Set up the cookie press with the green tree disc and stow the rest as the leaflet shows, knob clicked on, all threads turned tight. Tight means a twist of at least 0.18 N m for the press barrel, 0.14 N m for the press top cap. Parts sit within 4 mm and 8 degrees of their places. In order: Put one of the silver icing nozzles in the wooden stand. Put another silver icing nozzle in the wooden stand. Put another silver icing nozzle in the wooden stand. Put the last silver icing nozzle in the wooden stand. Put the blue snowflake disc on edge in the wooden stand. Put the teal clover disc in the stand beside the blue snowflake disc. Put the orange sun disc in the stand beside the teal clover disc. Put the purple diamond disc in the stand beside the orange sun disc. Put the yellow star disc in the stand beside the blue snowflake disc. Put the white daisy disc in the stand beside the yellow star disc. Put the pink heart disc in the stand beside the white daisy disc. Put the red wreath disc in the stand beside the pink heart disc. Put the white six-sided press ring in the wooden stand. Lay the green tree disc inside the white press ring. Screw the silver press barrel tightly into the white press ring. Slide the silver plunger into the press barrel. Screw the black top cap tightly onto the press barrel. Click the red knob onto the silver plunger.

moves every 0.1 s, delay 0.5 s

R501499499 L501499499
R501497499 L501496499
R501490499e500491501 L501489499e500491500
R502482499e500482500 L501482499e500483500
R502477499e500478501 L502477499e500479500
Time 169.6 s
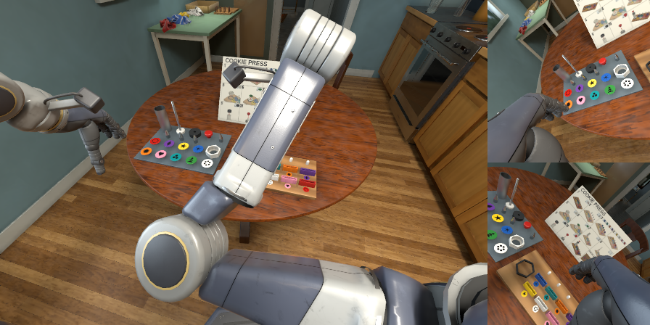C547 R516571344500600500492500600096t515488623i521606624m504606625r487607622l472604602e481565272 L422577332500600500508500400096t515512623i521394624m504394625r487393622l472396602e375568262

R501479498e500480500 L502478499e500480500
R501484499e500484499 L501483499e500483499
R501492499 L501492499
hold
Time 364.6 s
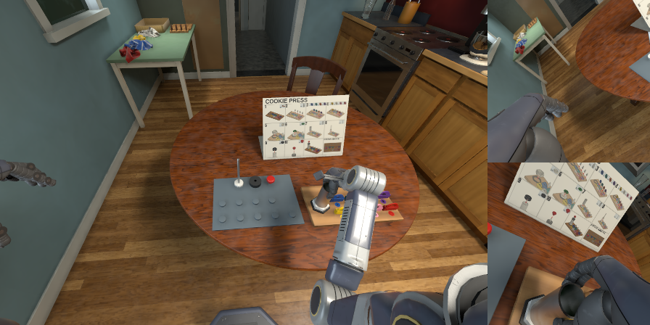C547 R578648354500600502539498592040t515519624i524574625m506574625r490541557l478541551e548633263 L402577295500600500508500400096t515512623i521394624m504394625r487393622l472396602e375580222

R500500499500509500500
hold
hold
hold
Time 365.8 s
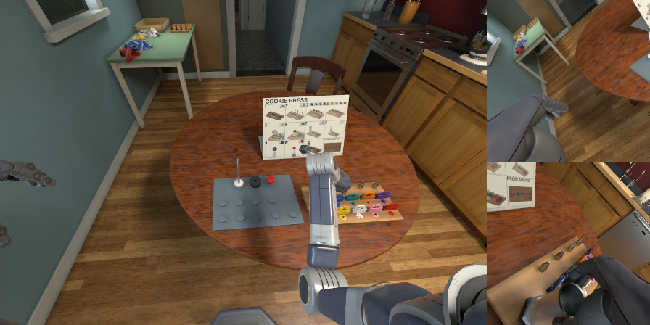C547 R578648354502600501593498537040t516519624i524574625m507574625r490542556l478542551e544630273 L402577295500600500508500400096t515512623i521394624m504394625r487393622l472396602e376580221

R501500499500510500500
R501500499500510501500
R501500499500510501500
R501500499500510500500
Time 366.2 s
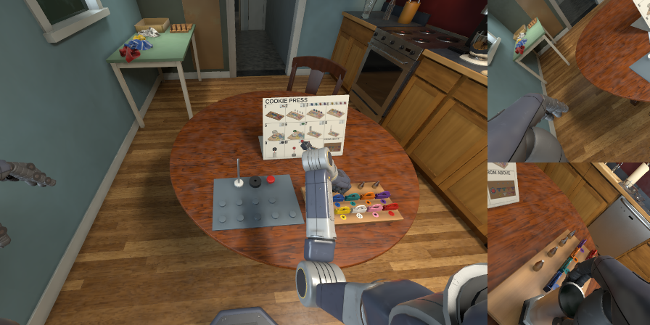C547 R578648354502600500597498523040t516519624i524574625m507574625r490542556l478542551e543629276 L402577295500600500508500400096t515512623i521394624m504394625r487393622l472396602e375580221

R501500499500510500500
R500499499500510500500
R500500500500510500500
R501500499500510501500
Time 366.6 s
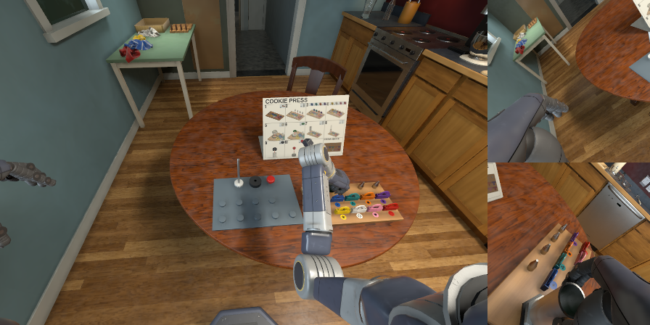C547 R578648354502600500600498508040t515519624i524574625m507574625r490542556l478542551e542627279 L402577295500600500508500400096t515512623i521394624m504394625r487393622l472396602e375580221

R501499499500508501500t508534489m499482494r500501500
R501500499500496500500
hold
Rt509535489
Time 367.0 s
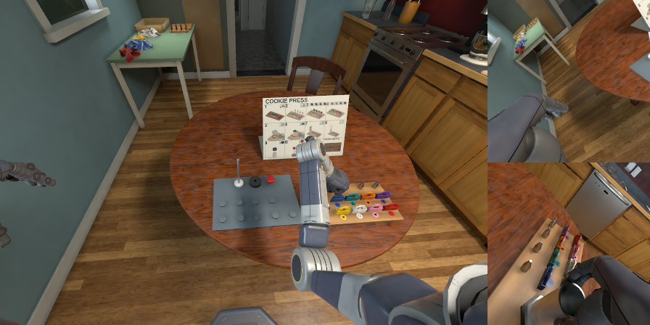C547 R578648354503600500600497494040t513519624i524574625m507574626r490542556l478542551e541625282 L402577295500600500508500400096t515512623i521394624m504394625r487393622l472396602e375580221

R500500500500501500500
hold
R501500500500503500500
R501500499500507500500
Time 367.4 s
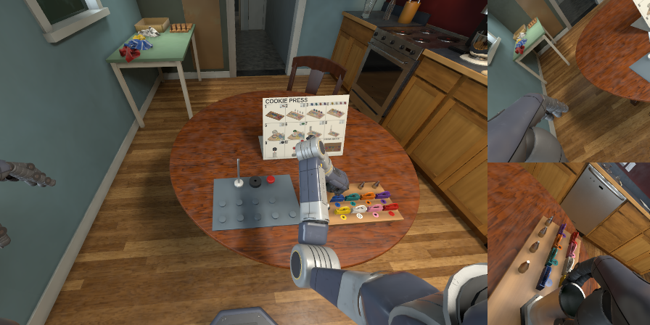C547 R578648354502600500600498494040t514519624i524574625m507574625r490543556l478542551e541625282 L402577295500600500508500400096t515512623i521394624m504394625r487393622l472396602e376580221

R501500499500509500500
R501500499500499500500
hold
hold
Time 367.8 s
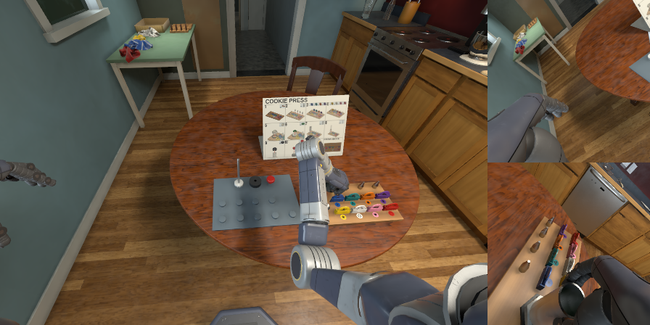C547 R578648354503600499600497492040t514519624i524574625m507574625r490543556l478542551e541625283 L402577295500600500508500400096t515512623i521394624m504394625r487393622l472396602e375580221

hold
hold
R501500500500504500500
R501500500500507500500t509535488
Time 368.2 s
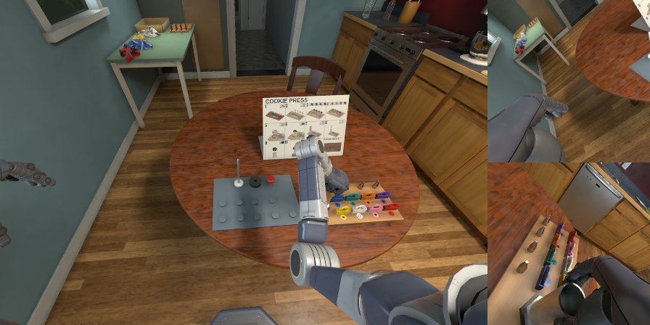C547 R578648354503600499600497491040t515519624i524574625m507574625r490543556l478542551e541624283 L402577295500600500508500400096t515512623i521394624m504394625r487393622l472396602e376580221

R501500499500509500500
R501500499500509500500
R501500499500509500500
R501500499500509500500
Rt513535488
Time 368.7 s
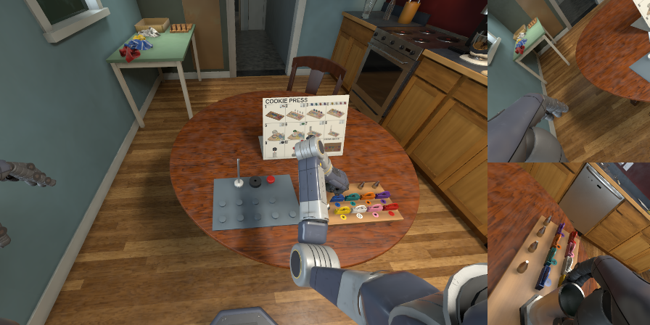C547 R578648354503600499599497488040t514519624i524574625m507574626r490543556l478542551e540624285 L402577295500600500508500400096t515512623i521394624m504394625r487393622l472396602e376580221

R501499499500503500500
hold
hold
Rt515536488i496482495m497481493
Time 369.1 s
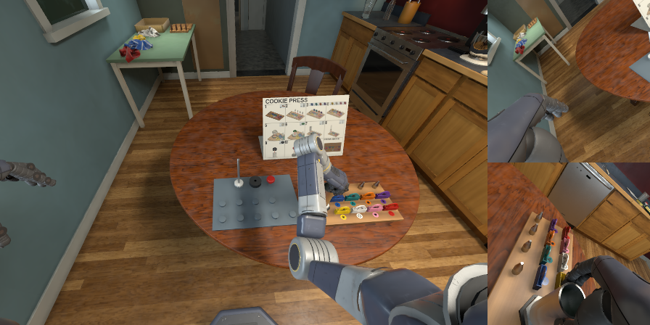C547 R578648354503600499597497476040t512519624i525574625m508574626r490543556l478542551e540622287 L402577295500600500508500400096t515512623i521394624m504394625r487393622l472396602e376580221

hold
R502500499501502501500
Rt516536488
hold
hold
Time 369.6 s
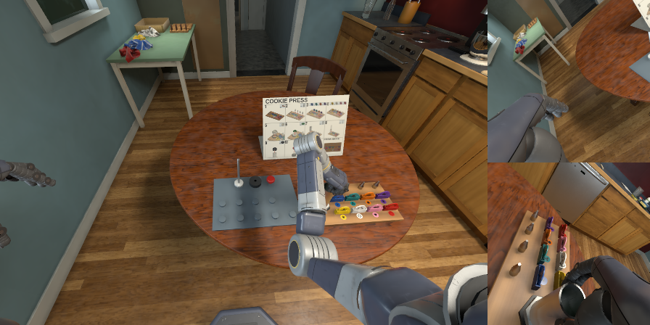C547 R578648354503600498596497474040t512519624i525573625m508575626r490543556l478542551e540621288 L402577295500600500508500400096t515512623i521394624m504394625r487393622l472396602e376580221

Rt509519496i498491498m500491497
Rt499500500i500499500m500499500
Rt500499500i500501500m500501500
Rt501498500i500503500m500503500
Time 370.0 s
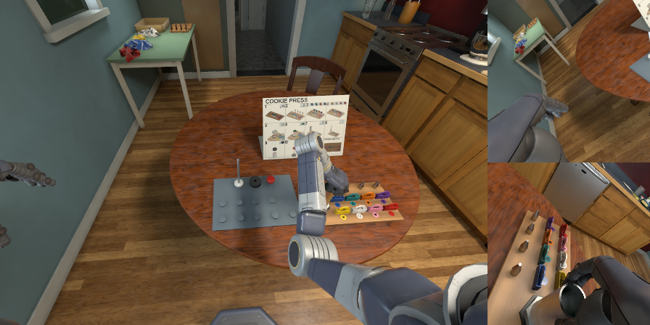C547 R578648354502600499597498474040t512519624i524573625m506574625r490543556l478542551e540622288 L402577295500600500508500400096t515512623i521394624m504394625r487393622l472396602e376580221

Rt501498500i500504500m500504500
R501499499t502492500i500508500m500507500r500499502l500499501
Rt503494500i500505500m500504500r500500504l501497503
Rt502498500i500502500r500499504l500499504
Rt502501500r500497504l500499503
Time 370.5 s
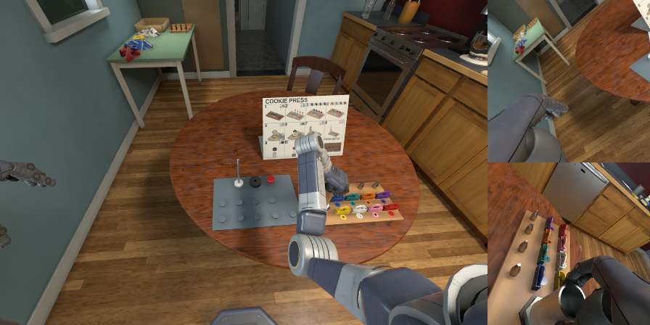C547 R578648354502600499596498473045t511516624i524575625m506576625r490543556l478542551e540621288 L402577295500600500508500400096t515512623i521394624m504394625r487393622l472396602e376580221

Rt501502500r500498504l501499506
Rr500499505
Rr500501503
Rr500500502
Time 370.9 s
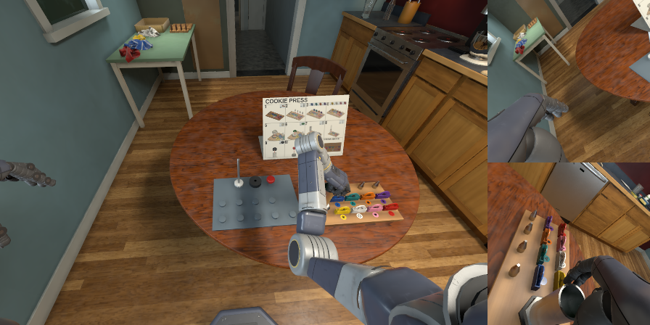C547 R578648354502600499596498472056t514510624i524582625m506581625r490542559l478540553e540621288 L402577295500600500508500400096t515512623i521394624m504394625r487393622l472396602e376580221

hold
hold
R500489499
R499478499500499500500
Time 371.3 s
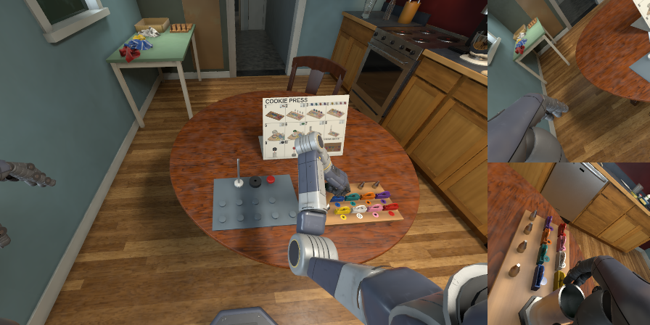C547 R578648354502600499596498472055t515512624i524581625m506581625r490540565l479539559e540621288 L402577295500600500508500400096t515512623i521394624m504394625r487393622l472396602e376580221

R494472501500493500500
R488472504500485500500e492498501
R481480507500476500500e488501494
R475490508500471500500e491506488
R473495508500469500500
R473496508500468500500
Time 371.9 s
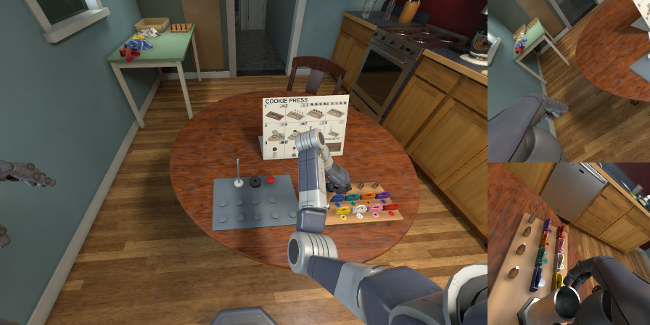C547 R578642354502600499597498474054t515512624i524581625m506581625r490540566l479539559e539620289 L402577295500600500508500400096t515512623i521394624m504394625r487393622l472396602e376580221

R474496509500468500500
R474497509500468500500
R473498509500468500500
R473498509501469501500
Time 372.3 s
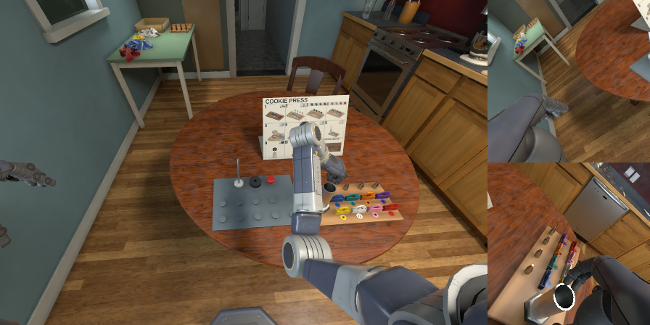C547 R568634358503600500599497511054t515512624i524581625m506581625r490540566l479539559e536622285 L402577295500600500508500400096t515512623i521394624m504394625r487393622l472396602e376580221

R474497509501469501500
R474497508500468500500
R474498508500468500500
R474498509500469501500
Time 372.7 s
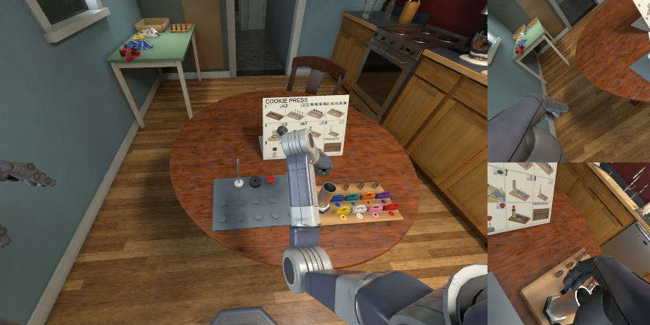C547 R556633362503600501582497557054t515512624i524581625m506581625r490540566l479539559e537625280 L402577295500600500508500400096t515512623i521394624m504394625r487393622l472396602e376580221

R474498509500469501500
R474498509501468501500
R474498509501468501500
R475498509500468501500
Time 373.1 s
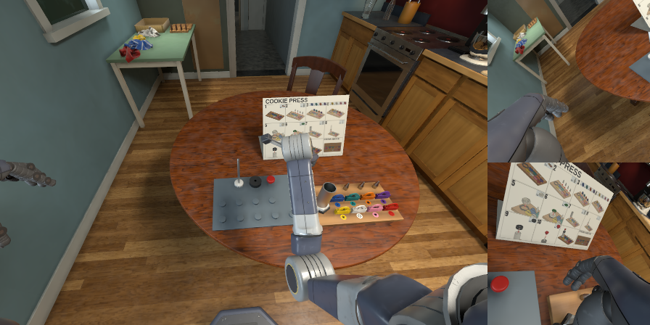C547 R544632366502600502546497589054t515512624i524581625m506581625r490540566l479539559e538626278 L402577295500600500508500400096t515512623i521394624m504394625r487393622l472396602e376580221

R475498509500468500500
R474498509500469500500
R474498509500469501500
R474498509500468501500
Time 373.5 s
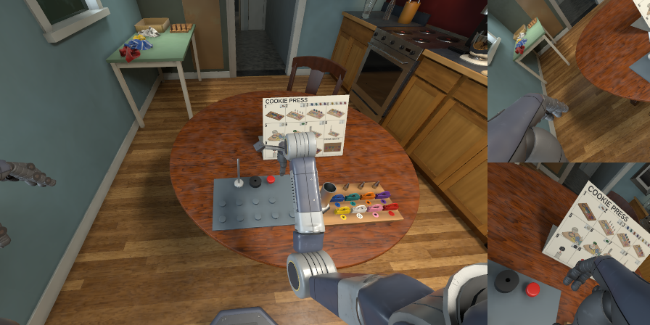C547 R532631371500600503500497600054t515512624i524581625m506581625r490540566l479539559e539625281 L402577295500600500508500400096t515512623i521394624m504394625r487393622l472396602e376580221

R474498509500468501500
R474498509500468501500
R474499509501469501500
R474499509501469500500
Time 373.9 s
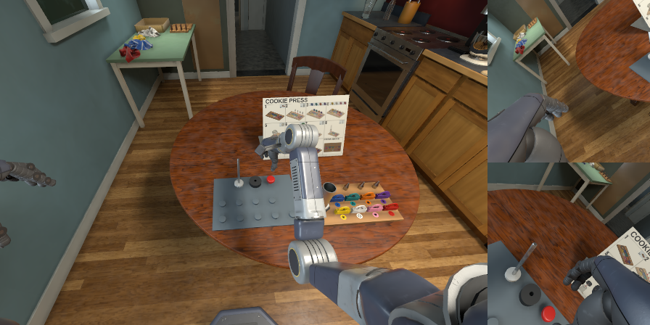C547 R519630375499600502453498588054t515512624i524581625m506581625r490540566l479539559e540620289 L402577295500600500508500400096t515512623i521394624m504394625r487393622l472396602e376580221

R476498508500471500500
R480498507500475501500
R486499504500481501500
R491499502501488500500
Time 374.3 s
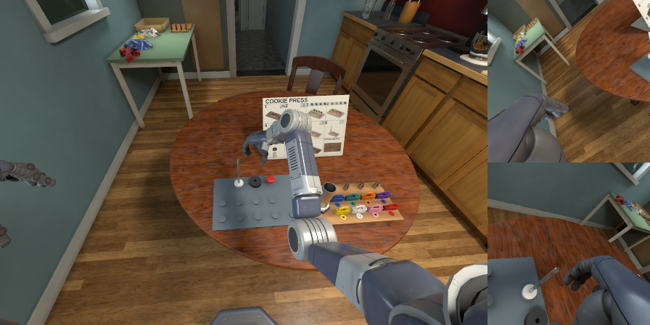C547 R507630380498600501417497556054t515512624i524581625m506581625r490540566l479539559e539611300 L402577295500600500508500400096t515512623i521394624m504394625r487393622l472396602e376580221

R496498500501494500500
hold
hold
hold
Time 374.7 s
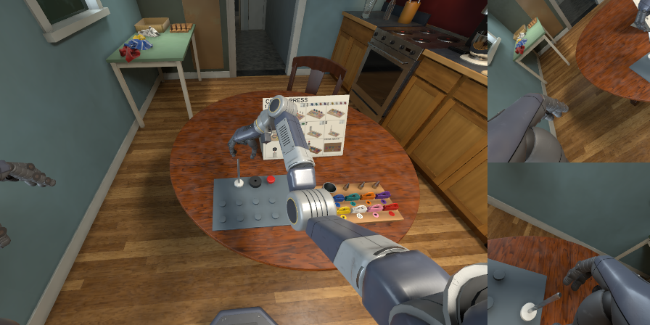C547 R497630383497600500402497518054t515512624i524581625m506581625r490540566l479539559e538596310 L402577295500600500508500400096t515512623i521394624m504394625r487393622l472396602e376580221

R500512498t500509500i500492500m500491500
R499523497t500512500i500488500m500488500
R500523497t500512500i500489500m500489500
R501515498t501507499i499496499m500496499
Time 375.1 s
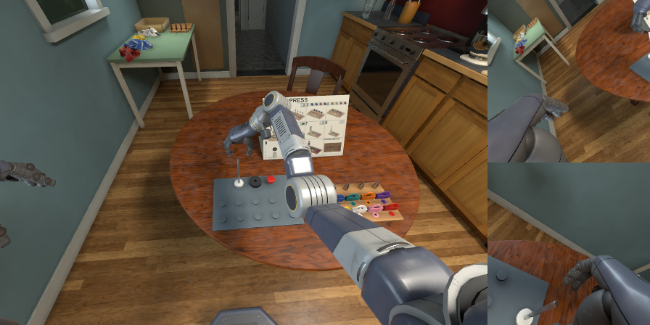C547 R495629384497600500401497510054t515512624i524581625m506581625r490540566l479539559e537594311 L402577295500600500508500400096t515512623i521394624m504394625r487393622l472396602e376580221

R501509498t500501500i500498500m500498500
R501505499t500504499i500496499m500496499
Rt501516496i499491498m500491497r500500498l500501498
Rt500504500i500499500m500498500r500500501l500501500
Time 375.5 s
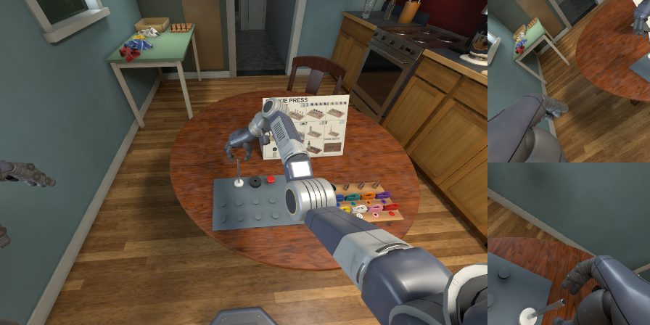C547 R495637384497600500401497510033t515522624i524570625m506570626r490540566l479539559e537596310 L402577295500600500508500400096t515512623i521394624m504394625r487393622l472396602e376580221

Rt500495501i500504501m500504501r500500501l500500501
hold
Rt500501501i500498501m500497501
Rt500504500m500496500
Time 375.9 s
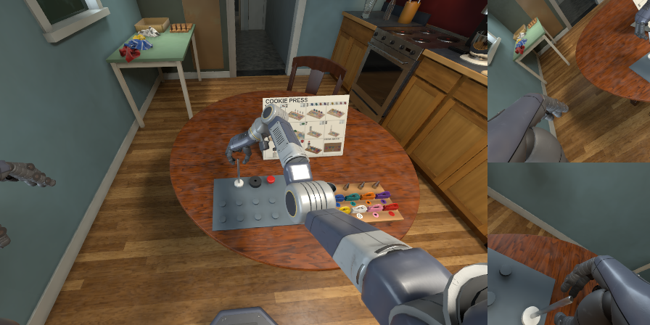C547 R495640383497600500401497510019t515530623i523565624m506565624r490540565l479539559e537597310 L402577295500600500508500400096t515512623i521394624m504394625r487393622l472396602e376580221

Rt500505500i500495500m500495500
Rt500504500i500494500m500495500
Ri500494499
Rt500503500i500494500m500495500
